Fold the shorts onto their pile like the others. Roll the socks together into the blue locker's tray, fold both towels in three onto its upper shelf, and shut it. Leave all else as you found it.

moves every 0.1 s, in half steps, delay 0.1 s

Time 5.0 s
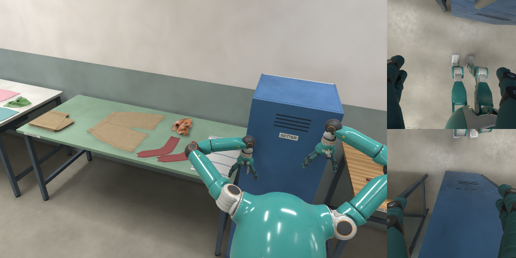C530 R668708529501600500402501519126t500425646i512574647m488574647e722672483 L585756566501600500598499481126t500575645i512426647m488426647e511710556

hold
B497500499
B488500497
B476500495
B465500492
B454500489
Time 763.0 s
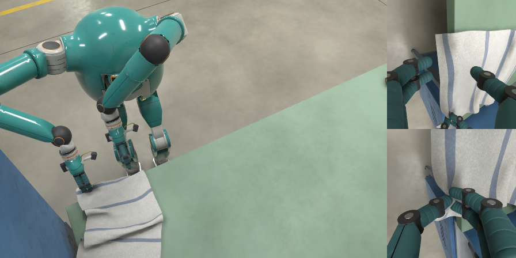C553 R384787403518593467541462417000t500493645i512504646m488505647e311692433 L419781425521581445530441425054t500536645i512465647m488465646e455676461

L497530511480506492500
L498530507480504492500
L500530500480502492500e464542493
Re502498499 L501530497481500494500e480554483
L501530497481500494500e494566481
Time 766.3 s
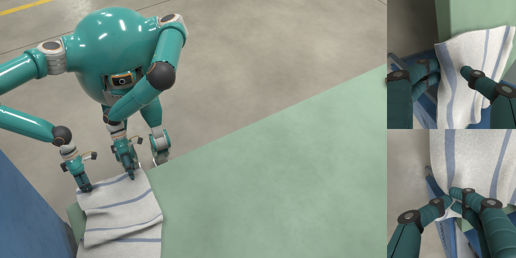C553 R384787403518593467541462417000t500493645i512504646m488505647e311692433 L422790417524572435524431432021t500520645i512483647m488480646e462695454

L501492502514500504500t500496500i500505500m500504500
L499494504514500504500t500496500i500505500m500504500e516484503
L497494505513500506500t500496500i500506499m500504500
L497494505510500505500t500496500i500506499m500504500
L499498504509500503500t500496500i500505500m500504500
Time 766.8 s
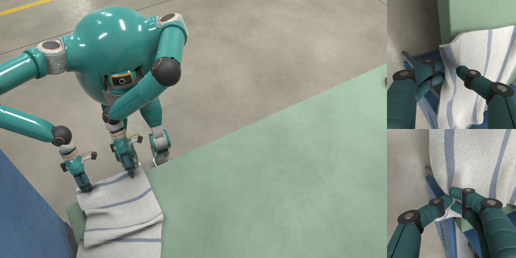C553 R384787403518593467541462417000t500493645i512504646m488505647e311692433 L422788418520580443527440425009t500514645i512490646m488485646e467692454

L497498505507500502500t500496500i500504500m500504500
L499498504t500495500i500504500m500504500
Lt500495500i500505500m500505500
Lt500494500i500506500m500505500
L500500500t500493499i500507499m500505500
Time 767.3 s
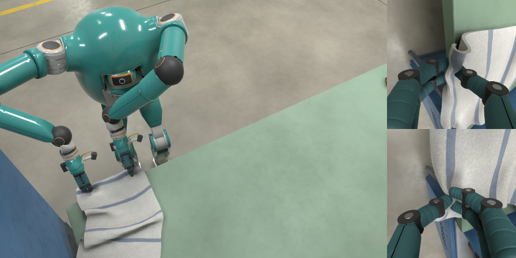C553 R384787403518593467541462417000t500493645i512504646m488505647e311692433 L422788419519582446528442423002t500511646i512493648m488491647e468692455

Lt500498499m500505500
Li500504498m500506499
Lm500506499
Lt500495498i500505498m500502499
Lt500484493i500513495m500509496
R499498498 L500498500t500473485i500521489m500517490
R503486495500502500500 L503484497501498502500t500467479i500526484m500523486
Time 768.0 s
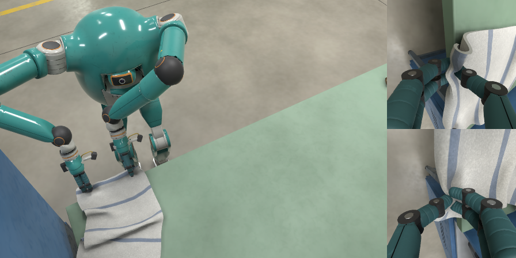C553 R383786403518593467541463417000t500493645i512504646m488505647e311692433 L422788419520582446528443423000t500510646i512495648m488496646e467691455

R506470494 L506468492503496501500i500526485m500522487
R510464491501504502500 L507462489503496501500
R510464491501504502500 L507462489503496501500e511470509
R508466491500504500500 L507462489503496501500
R507464489498504501500 L507462489503496501500
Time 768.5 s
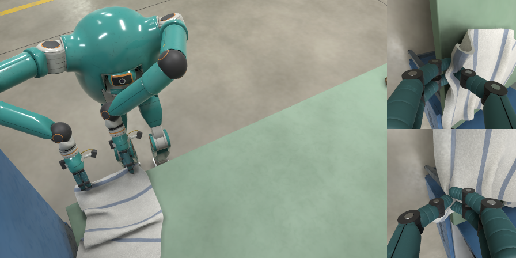C553 R386778401517593467539463416000t500493645i512504646m488505647e311688434 L423778417520583448531445423000t500510646i512496647m488496646e471685457

R507464489498504501500e508480504 L508462491503496503500
R510466491500504500500 L508464491501496504500
R510464491500504500500 L507464489501496502500
R508462491 L509462489503496501500
R509460489498502501500 L510458486
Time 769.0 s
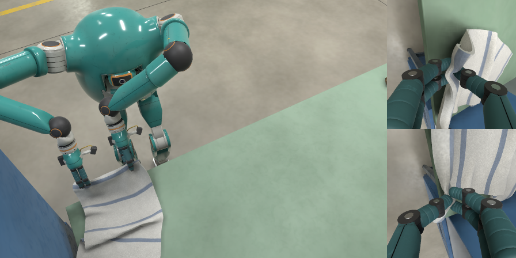C553 R388767398515593465536462415000t500493645i512504646m488505647e312683435 L426767414520585451536447423000t500510646i512496647m488496646e476680459

R513454487498504501500 L513454483500500500500e516470516
R517452486497504499500 L515454482500502500500
R515452487497502499500 L515452482
R514452485497502499500 L515452482500502500500
R514454485497502499500e509480503 L515452482
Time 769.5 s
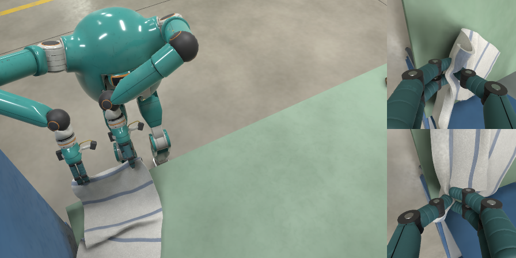C553 R391755394515592463534460415000t500493645i512504646m488505647e314680436 L429755409519585451535447423000t500510646i512496647m488496646e481673463

R514452485497502499500e510476505 L515452482500502500500
R513452487497502499500 L515452482500504500500
R513454487497502499500 L515454482
R514452485496502499500 L515452480500502500500
R514452485496502499500 L515452480500502500500
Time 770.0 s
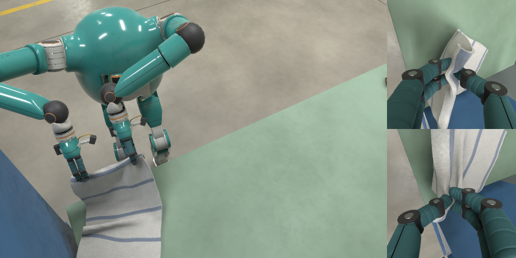C553 R395742390515590460532457415000t500493645i512504646m488505647e317675437 L433742404518585450533447422000t500510646i512496647m488496646e486668467

R515452487497504499500 L515452482499502498500
R511450494495506497500 L515450487497506499500
R506450500494506496500 L511448490496508499500
R506446504494508494500 L510446491493508498500e511478520
R506446504494508494500 L509448489493508498500e511478520
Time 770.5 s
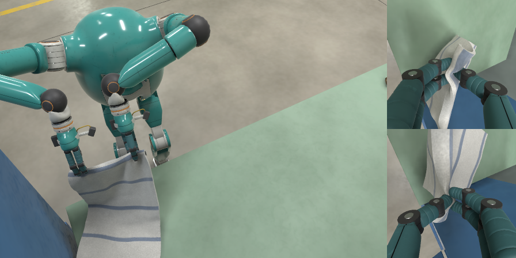C553 R398729388516588455525453416000t500493645i512504646m488505647e318671439 L437728401516583447528444422000t500510646i512496647m488496646e489664471

R505448503494508494500 L510448491493510498500e513482519
R507448502494508494500e500482513 L510448491494510500500
R506448504494508494500e502480514 L510448491496510499500
R506446504494508494500 L510446491493510498500
R505446503494508494500 L510448491493508498500
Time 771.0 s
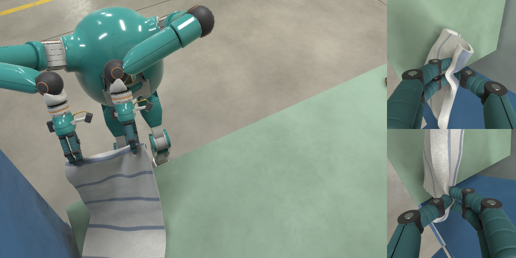C553 R400714389517584449516446417000t500493645i512504646m488505647e318666442 L440714398512580441520440423000t500510646i512496647m488496646e493660476

R507448502494508494500e504498499 L509448489495508497500
R508448504494508494500 L511446488495510497500
R505454503494508496500 L510452491494508500500
R505470503495506497500 L505470496496504499500
hold
